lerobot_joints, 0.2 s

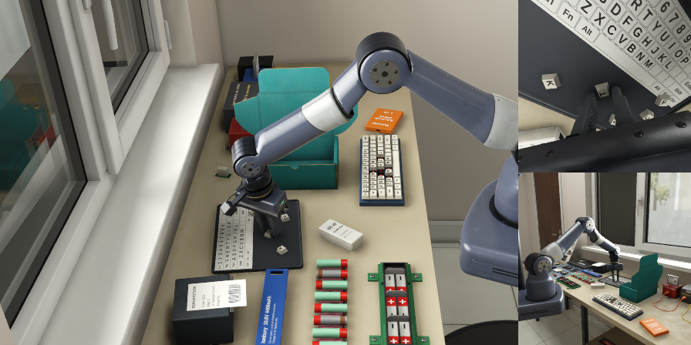R joints -27 63 57 -12 67 -52, 580 214 22, -2 -22 -98, 99 -10 0, 23. Torso joints 452. Base. Camera -133 1373 1057, 45 -71 -54, -87 -48 -9
{"j1.pos": -26.6, "j2.pos": 63.3, "j3.pos": 57.3, "j4.pos": -11.8, "j5.pos": 66.7, "j6.pos": -52.1, "grip.pos": 21, "t1.pos": 452.0, "forward.pos": 0.0, "left.pos": 0.0, "turn_left.pos": 0.0}

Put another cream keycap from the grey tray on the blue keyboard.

{"j1.pos": -26.6, "j2.pos": 63.4, "j3.pos": 57.1, "j4.pos": -11.8, "j5.pos": 66.9, "j6.pos": -52.1, "grip.pos": 11, "t1.pos": 452.0, "forward.pos": 0.0, "left.pos": 0.1, "turn_left.pos": 0.0}
